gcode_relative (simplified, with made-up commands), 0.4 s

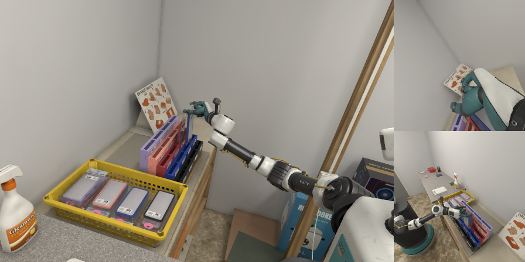R 566 -713 1181, 96 -14 -22, -9 -97 20, 40, tips 15 18 125, 21 42 64, 3 104 124, -10 38 59, -21 38 54. Base. Camera 385 428 1650, 10 -89 -45, -98 -17 13

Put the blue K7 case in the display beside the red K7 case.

G91 G1 X0.0 Y0.5 Z-10.3 A-0.3 B0.3 C-0.1 S25.3
